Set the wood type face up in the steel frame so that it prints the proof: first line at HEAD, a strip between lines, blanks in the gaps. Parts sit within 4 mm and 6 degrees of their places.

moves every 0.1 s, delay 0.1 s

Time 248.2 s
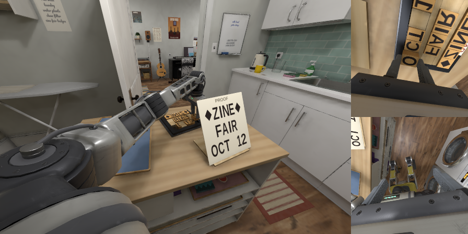C531 R575499243500600500570500429110e580473178 L530589395506600502454501589039e481546339 E545532

hold
hold
hold
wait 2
L500502500
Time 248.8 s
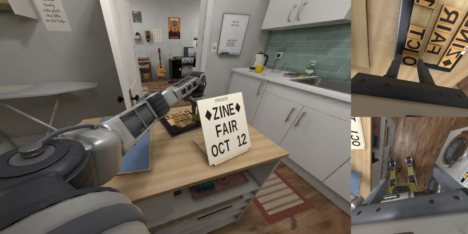C531 R575499243500600500570500429110e580473178 L531589396506600503454501589039e483545339 E545532

L500504500
L500506499
L500506499
L500506500
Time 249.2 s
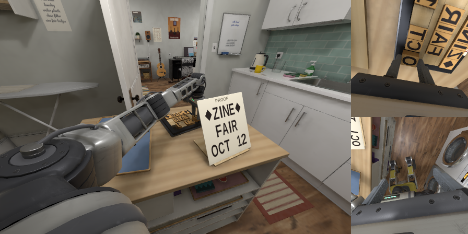C531 R575499243500600500570500429110e580473178 L531591396506600502454501589039e483546339 E545532

L500505500
L500503500
L499501501
L499500502
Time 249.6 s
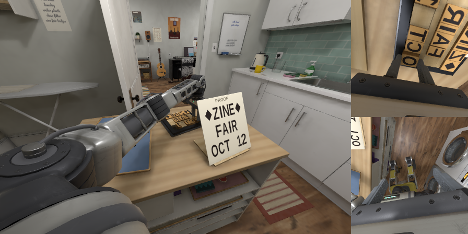C531 R575499243500600500570500429110e580473178 L531593396506600502454501589039e482547339 E545532

hold
L500500501
L500501500
L500504500
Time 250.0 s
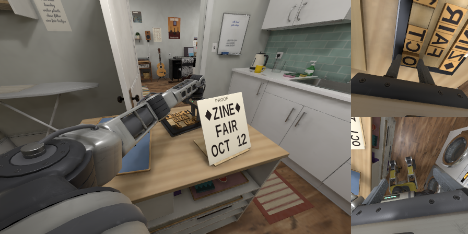C531 R575499243500600500570500429110e580473178 L531593396506600502454501589039e483547338 E545532

L500506500
L500506500
L500505500
L500505500
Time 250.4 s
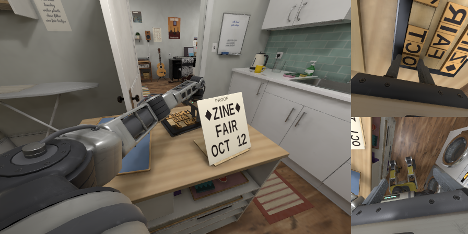C531 R575499243500600500570500429110e580473178 L531595396506600502454501589039e483548338 E545532

L500504500
hold
hold
L500501500500500500510
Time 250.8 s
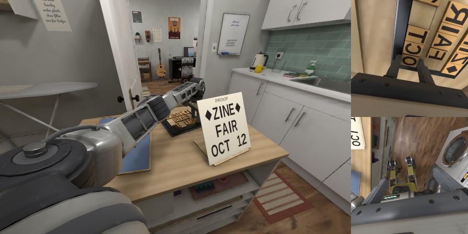C531 R575499243500600500570500429110e580473178 L531597396506600503454501589039e483548338 E545532

L500501500500500500506
hold
hold
hold
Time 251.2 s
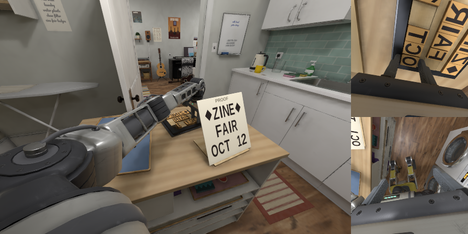C531 R575499243500600500570500429110e580473178 L531597396506600503454501589045e483548338 E545532

hold
L500497500
L499493500500501500500
L496488501500503501500
L490486503500507501500
L476486507500517502500
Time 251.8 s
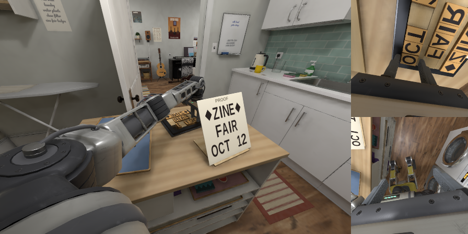C531 R575499243500600500570500429110e580473178 L530594396506600502456500590045e483547339 E545532

L461488511499528504500
L447492515499538506500
L438496518500545506500
L434499519501548506500
